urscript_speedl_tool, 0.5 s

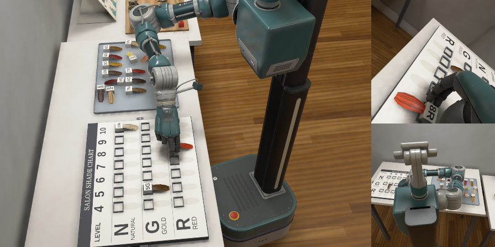R -43 1033 881, 0 100 0, 9 0 -100, 30, tips 15 25 124, 24 70 125, 6 70 125, -10 42 56, -22 42 51. Base. Camera 1070, 0 73 69, 100 0 0

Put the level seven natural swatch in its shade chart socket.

speedl(in_tool([-0.011, -0.019, -0.056, 0.00, 0.00, 0.00]), a=5)
rq_move(165)
set_thumb([0.000, -0.003, 0.000])
set_index([0.000, 0.003, 0.000])
set_middle([0.000, 0.000, 0.000])
set_ring([0.000, -0.005, 0.015])
set_little([-0.001, -0.005, 0.010])
set_base([0.000, 0.000, 0.000])
